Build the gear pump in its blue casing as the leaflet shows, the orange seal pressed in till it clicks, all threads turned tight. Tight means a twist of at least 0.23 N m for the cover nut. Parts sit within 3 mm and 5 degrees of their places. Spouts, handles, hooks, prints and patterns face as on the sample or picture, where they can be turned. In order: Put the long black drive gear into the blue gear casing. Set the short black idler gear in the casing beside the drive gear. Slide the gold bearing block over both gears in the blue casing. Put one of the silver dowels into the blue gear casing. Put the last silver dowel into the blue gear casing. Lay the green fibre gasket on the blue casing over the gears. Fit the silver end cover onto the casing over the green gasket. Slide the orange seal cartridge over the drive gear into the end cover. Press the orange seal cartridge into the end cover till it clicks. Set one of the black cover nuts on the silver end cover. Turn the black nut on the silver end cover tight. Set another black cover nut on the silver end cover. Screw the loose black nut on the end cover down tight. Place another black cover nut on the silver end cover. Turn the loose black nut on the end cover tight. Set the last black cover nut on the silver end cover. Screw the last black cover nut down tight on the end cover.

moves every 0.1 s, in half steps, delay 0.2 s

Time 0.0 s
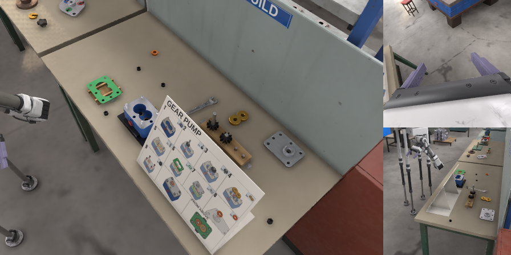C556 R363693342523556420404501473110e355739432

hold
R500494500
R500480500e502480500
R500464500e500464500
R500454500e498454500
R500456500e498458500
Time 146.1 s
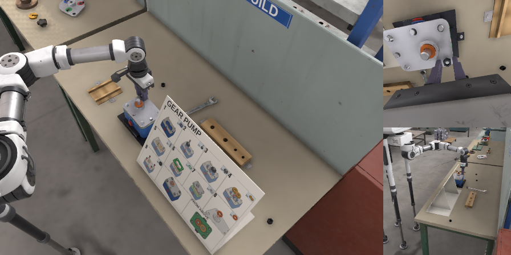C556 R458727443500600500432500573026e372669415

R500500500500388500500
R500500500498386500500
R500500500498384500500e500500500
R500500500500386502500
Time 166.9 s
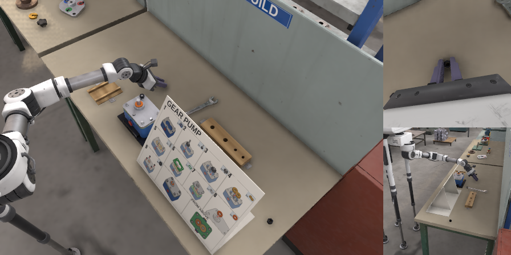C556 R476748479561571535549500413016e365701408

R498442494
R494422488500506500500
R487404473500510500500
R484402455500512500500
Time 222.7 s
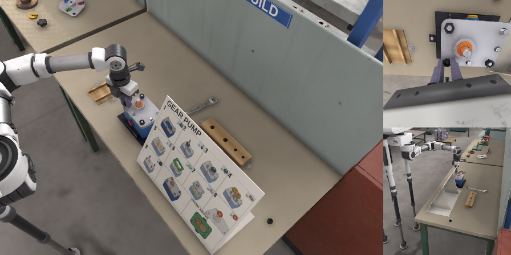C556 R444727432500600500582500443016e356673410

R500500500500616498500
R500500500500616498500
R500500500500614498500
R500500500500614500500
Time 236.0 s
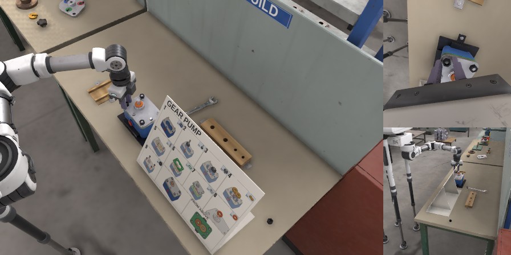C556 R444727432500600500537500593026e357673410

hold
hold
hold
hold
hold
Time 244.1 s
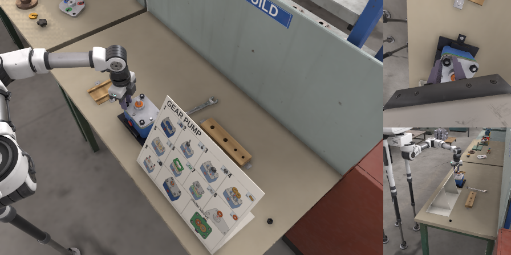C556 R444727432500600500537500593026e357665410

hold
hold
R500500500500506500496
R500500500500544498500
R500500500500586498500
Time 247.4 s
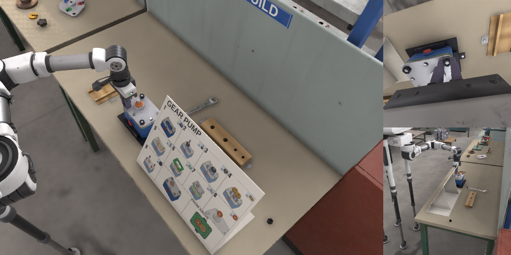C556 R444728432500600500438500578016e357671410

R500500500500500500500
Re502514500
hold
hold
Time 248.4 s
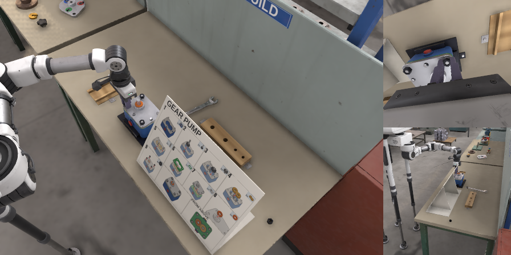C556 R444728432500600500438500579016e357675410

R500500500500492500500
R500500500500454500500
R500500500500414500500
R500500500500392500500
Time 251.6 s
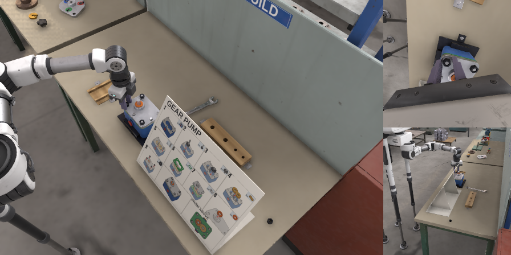C556 R444728432500600500537500593026e357674410

hold
hold
hold
hold
hold
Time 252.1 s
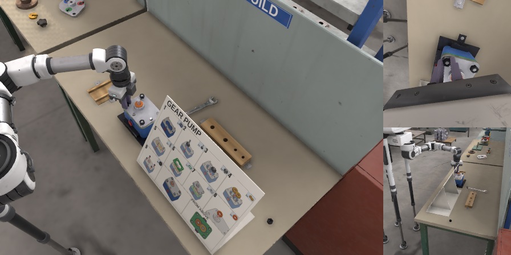C556 R444728432500600500537500593017e357674410

R500500500500508498494
R500500500500542498500
R500500500500582498500
R500500500502604500500
R500500502502608498500
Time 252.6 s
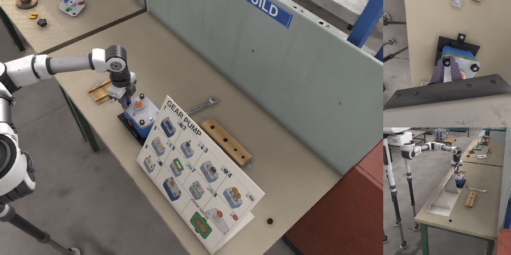C556 R444728432500600500547500588016e357674410

R500500502502608498500
R500500502500608498500
R500500502500608498500e502506500
R500500502502608498500
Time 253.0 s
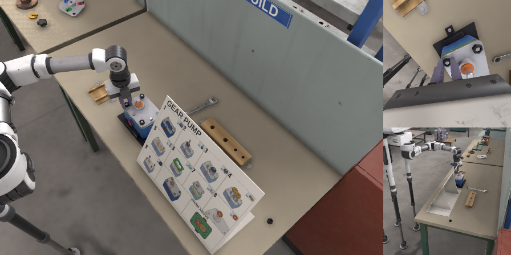C556 R444728432500600500594500533016e357674410

R502500502502608498500
R502500502502608498500
R502500502500608498500
R502500502500608498500
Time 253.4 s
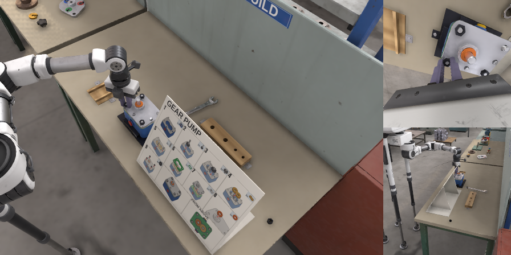C556 R444728432500600500591500459016e357674410

R502500502500610498500e500504500
R502500500500610498500
R502500500500608498500
R502500500500608498500
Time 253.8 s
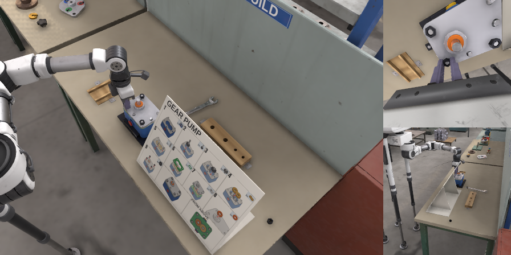C556 R444728432499600500537500407016e357673410

R502500500500608498500
R502500500500608498500
R502500500500608498500
R502500500500610498500e500508500
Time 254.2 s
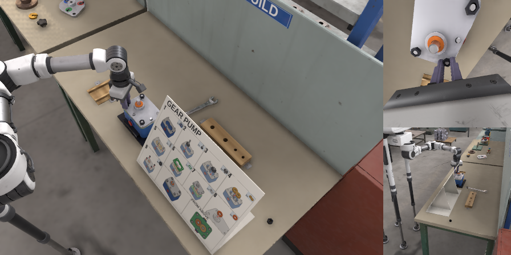C556 R444728432499600500463500407016e357673410

R502500500500610498500
R502500500500608498500
R502500500498598498500
R502500500498586498500
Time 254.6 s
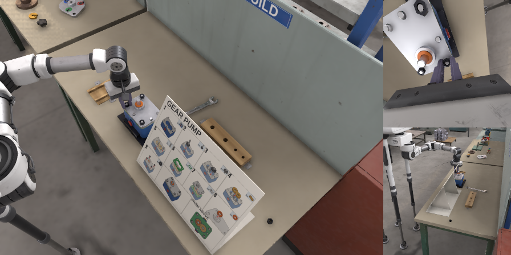C556 R444728432499600500409499459016e357674410

R500500500500566498500
R500500500500548498500
R500500500500528500500
hold
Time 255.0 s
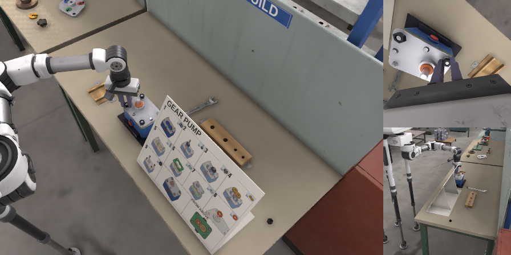C556 R444728432500600500401500516017e357673410

hold
R500500498500504500510
hold
hold
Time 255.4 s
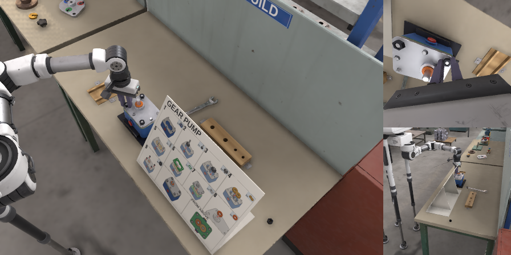C556 R444728432500600500404500527017e357673410

hold
R500500500500494500500
R500498502500456500500
R500496502500412500500
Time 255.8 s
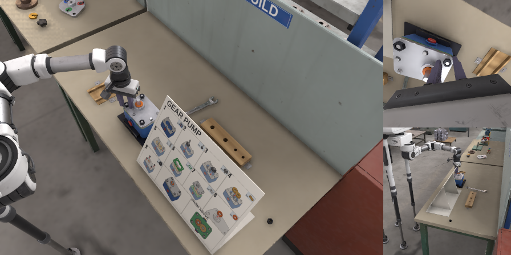C556 R444728432500600500404500528027e357673410

R500496500500388500500
R500496500500384500500
R500496500500384500500e500502500
R500494500500384500500
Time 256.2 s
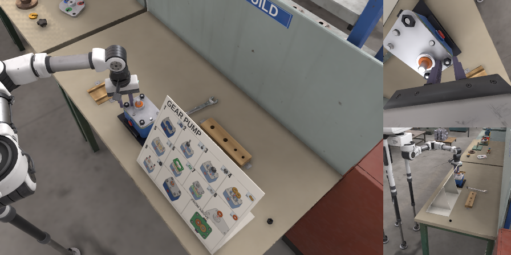C556 R444727432500600500405500469027e356672410

R500496500498384500500
R500496500498390500500
R500498500500428502500
hold
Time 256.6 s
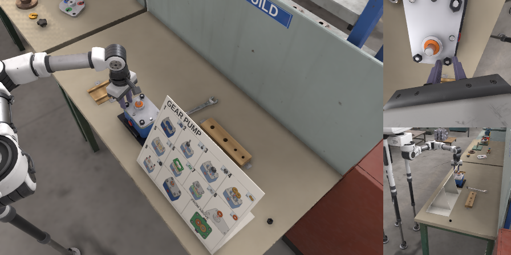C556 R444726432500600500458500409027e356672410

R500500500500496500500
hold
R500498500
R500488500
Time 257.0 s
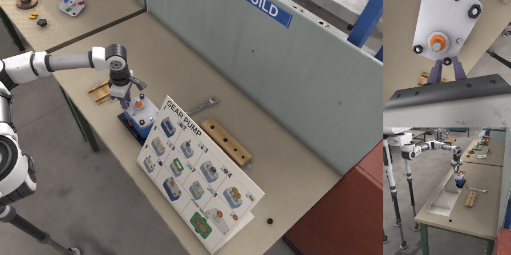C556 R444726432500600500478500402027e357671410

R500474500
R502454502
R506436504500498498500
R518418511500494498500
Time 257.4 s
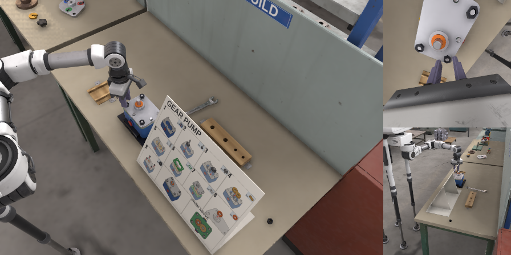C556 R444723432500600500478500402027e356670410

R533408513498492496500
R558408510498488492500
R576420503498484488500
R592436492499482486500
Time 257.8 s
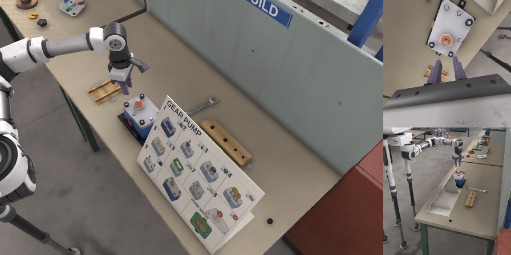C556 R449706434503600499483500402027e360662411

R601448482499480484500
R605460470499480484500
R604468464499480484500
R606474458501480484500
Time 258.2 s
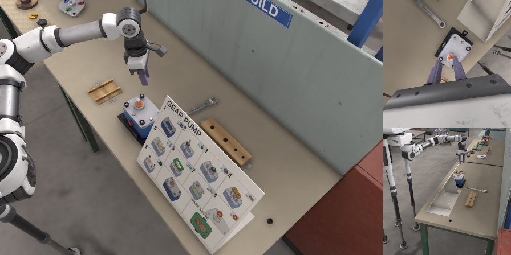C556 R468693432513599499496500400027e373656414

R604478454501478484500e568492505
R602480450503478484500e570494503
R602484448503480484500e568490499
R600486444503480484500e566486495
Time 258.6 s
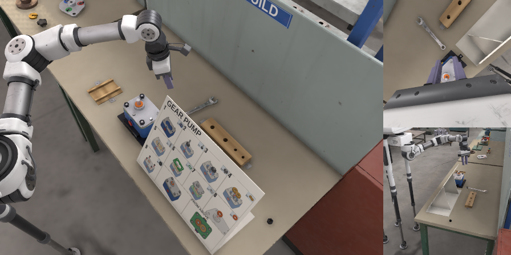C556 R489688423523597502511500401027e387653415

R598490442503480484500
R597492440503480484500
R597492440505480486500
R595492438505478486500
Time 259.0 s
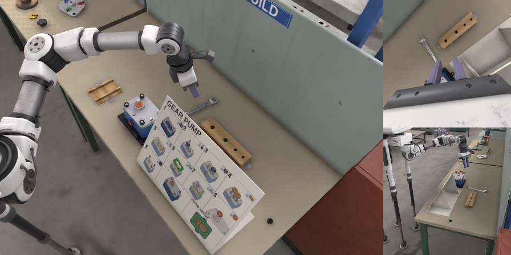C556 R510685412533594508525500403027e401651414

R593494436507478484500
R591496434507480484500
R589498434507480484500
R589500432507480486500
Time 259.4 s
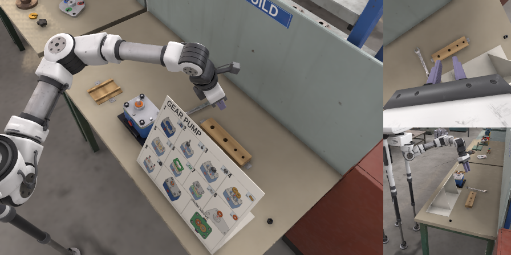C556 R527684400539591516538500407027e417647410

R587502430507480486500
R585502427509480486500
R583502427509478486500
R581504425509478486500
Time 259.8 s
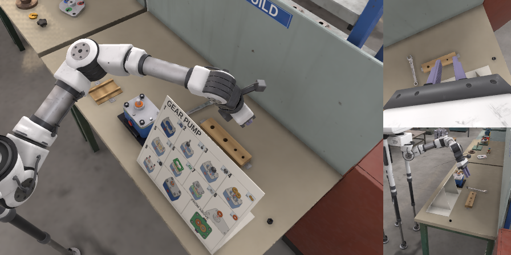C556 R548684385546585527552500414027e435644401

R579508423511480486500
R575510421510480488500
R573512419510480488500
R569516417510480488500
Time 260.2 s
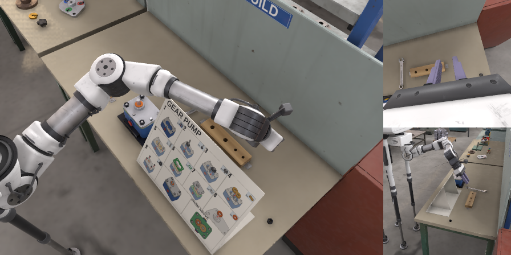C556 R562684371548579539563500422027e453643387

R566520415512480489500
R558524412512480489500
R550532410512480491500
R536544409512480491500
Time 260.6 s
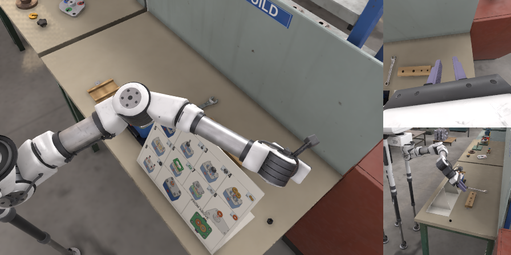C556 R577687354547572551573500432027e469646366

R520556413512480491500
R495570426512482491500
R472580441510484492500
R456590462508486496500
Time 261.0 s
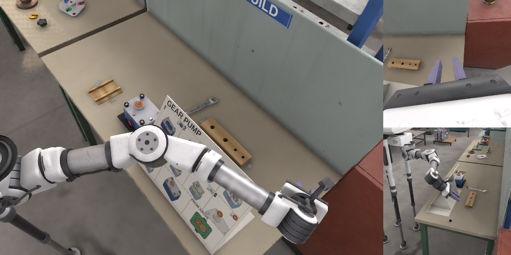C556 R584697334543563565583500445027e479655342

R447594478506490498500
R446600492
R450600500
R462596504500498500500
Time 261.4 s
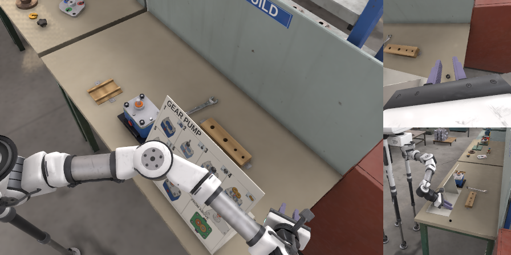C556 R575715326539558572588500452027e481663337

R474586503
R486566501
R494542500
R500520500
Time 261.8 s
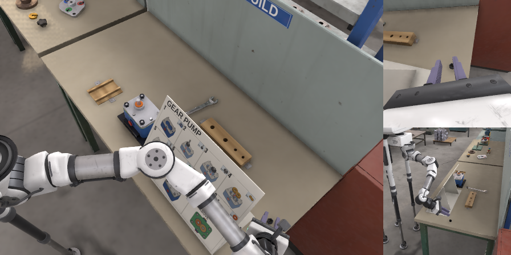C556 R569734327539557572588500453027e481671341

hold
R500500500
hold
hold
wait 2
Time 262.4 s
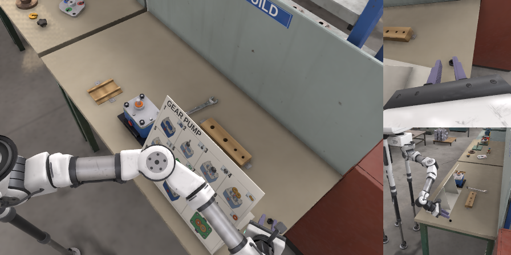C556 R568738327539557572588500453027e482674341

R510506508500500500504
R519516517
R523532519
R519542515
R510540508
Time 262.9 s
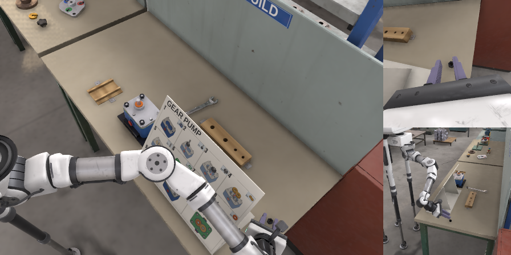C556 R570739329539557572588500453027e482676340

R504528502
R500514500
hold
hold
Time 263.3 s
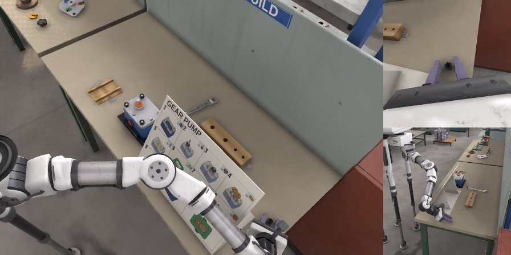C556 R573746331539557572588500453031e482681338

R500506500498500500481
hold
hold
hold
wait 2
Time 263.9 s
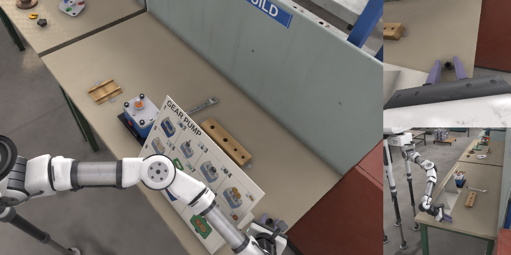C556 R572747331538557573588500453023e482681338

hold
R500506500500502500494
hold
hold
R500492500
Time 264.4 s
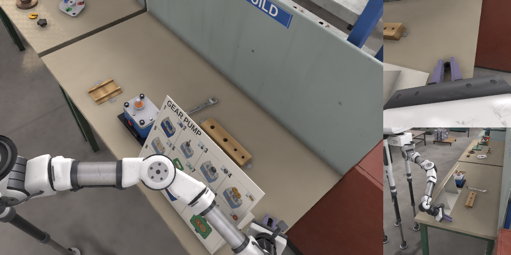C556 R572747331539557572588500453016e482681338

R502474498
R504444498
R504420496
R508400494
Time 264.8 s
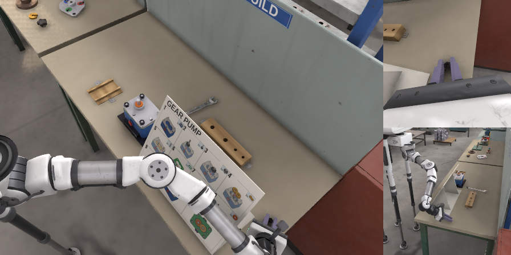C556 R573746331539557572588500452016e482680339

R514392493
R518388491
R520386491
R518386495
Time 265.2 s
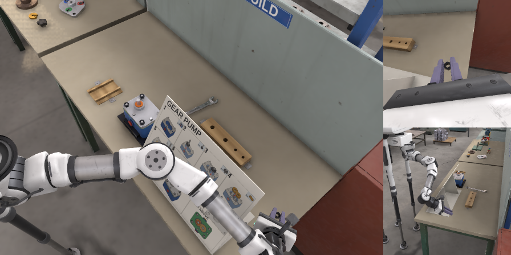C556 R574726330539557572588500452016e482670340

R514386499
R504388512
R491392524
R472402543
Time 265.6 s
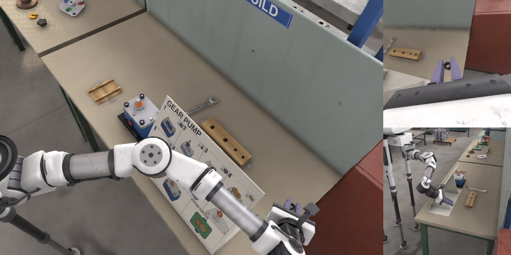C556 R578703328539557572588500452016e481659337

R454414556
R439432568
R431444573
R425458575
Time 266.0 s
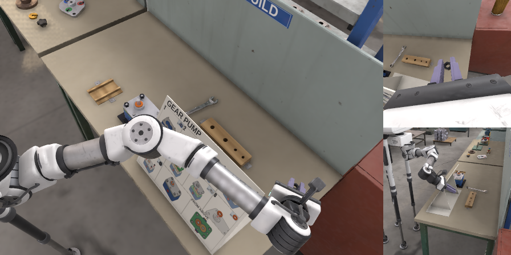C556 R573683336539557572588500452016e476646346

R421466577
R419474579500502502500e432474597
R417478579500504502500e428488599
R417482579500506500500e420490597
